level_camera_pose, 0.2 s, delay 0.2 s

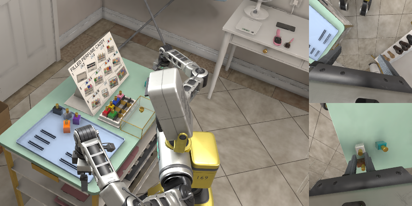R 199 1352 1628, 0 100 0, -91 0 40, 23. L -116 1099 760, 0 100 0, 4 0 -100, 110. Base. Camera 2207, 8 69 72, 99 -12 0
R550838657500600500409500540023 L471775440500600500504500400110 B500500500

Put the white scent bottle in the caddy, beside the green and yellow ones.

R550847657500600500408500540023
